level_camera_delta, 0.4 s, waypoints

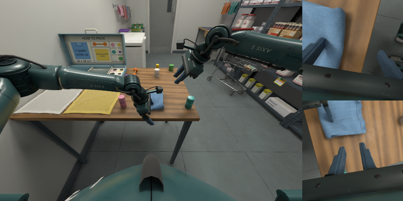R 123 241 427, -41 86 30, 0 -33 94, 29. L 2 396 348, 34 92 18, 0 19 -98, 110. Base. Head 0 42. Camera 408, 0 67 74, 100 0 0

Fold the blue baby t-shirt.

R500500500 L500505490509500501500 B500500500
